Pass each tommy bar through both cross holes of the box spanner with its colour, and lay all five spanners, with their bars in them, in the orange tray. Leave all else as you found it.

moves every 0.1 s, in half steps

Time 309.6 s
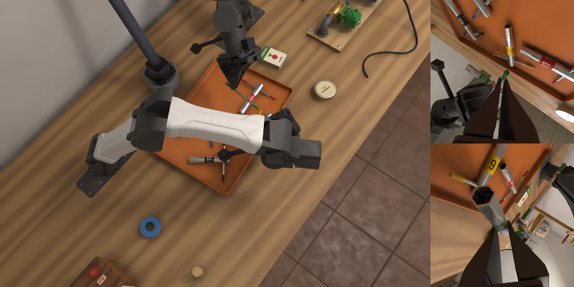C567 R510716353510556582444434551016 L489711375515567427556555562005

L500498497
hold
R498494507506498501500
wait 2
R494488515510496500500 L497494497498498504500
R488480523514494501500 L499494496497496505500
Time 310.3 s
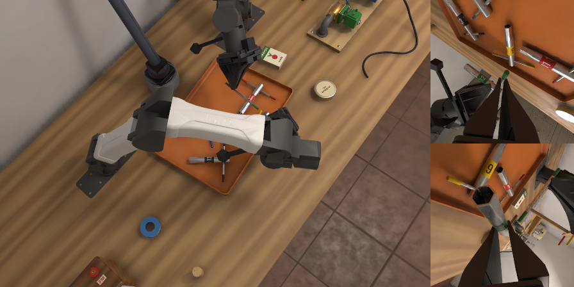C567 R508716354508555583444434549016 L489711375515567427556555562005

R484476528517494502500 L499492496498494507500
R484474531518494503500 L499492496496494508500
R487476529
hold
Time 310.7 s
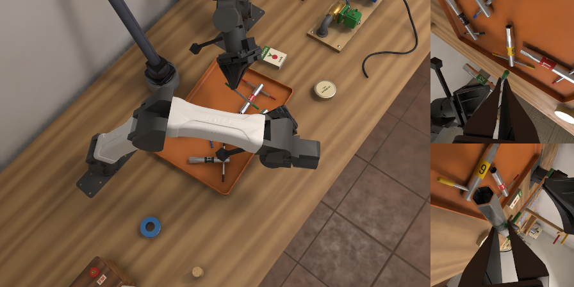C567 R507714355507551586443432546016 L489711375515567427554556563005

R497488513507498499500 L500494497497498503500
R503494503503500497500
R506496501
L500494497498500501500
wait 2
R505492506506500495500
R506490508506498492500
R506488508508498491500 L502494499
R506490508
